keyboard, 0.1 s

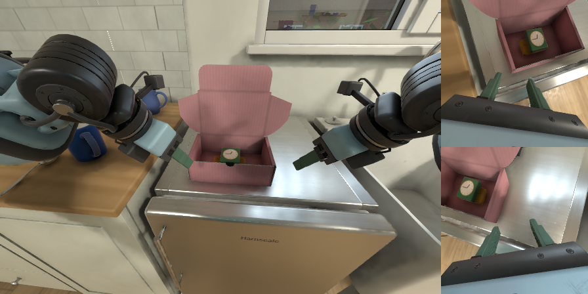R 206 225 275, -21 85 48, 92 0 40, 64. L -97 216 275, 30 85 43, 82 -1 -57, 53. Base. Camera 321, 0 57 82, 100 0 0

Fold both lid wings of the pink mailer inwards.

R> d4 r7 w16 q6 x15 L> a9 r6 w20 e7 x6
